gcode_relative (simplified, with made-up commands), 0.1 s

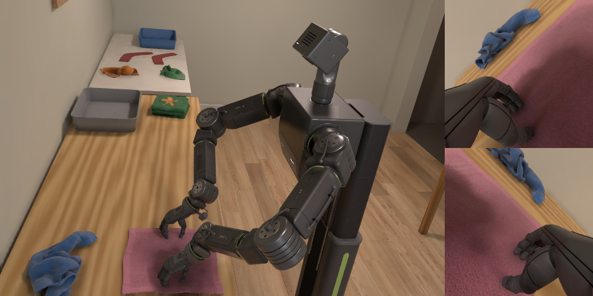R 475 -10 15, 0 0 -100, 100 -3 0, 35, tips 13 15 105, 18 63 106, 3 63 105, -11 63 102, -23 64 92. L 480 199 14, 0 0 -100, -100 2 0, 31, tips 12 -18 104, 17 -62 105, 3 -62 105, -11 -61 102, -23 -62 92. Base. Camera 551 1151 964, -16 -88 -46, -99 13 10

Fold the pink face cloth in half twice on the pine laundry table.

T1 G91 G1 X0.0 Y-0.2 Z0.5 A0.0 B0.0 C0.0 S30.1
T1 M100 (thumb) 0.1 1.6 -0.9
T2 G91 G1 X0.0 Y0.0 Z0.0 A0.0 B0.0 C0.0 S4.0
T2 M100 (thumb) 0.3 -3.4 -1.3
T2 M100 (index) 0.0 2.4 -0.8
T2 M100 (middle) 0.0 1.9 -0.5
T2 M100 (little) -0.1 1.0 0.0
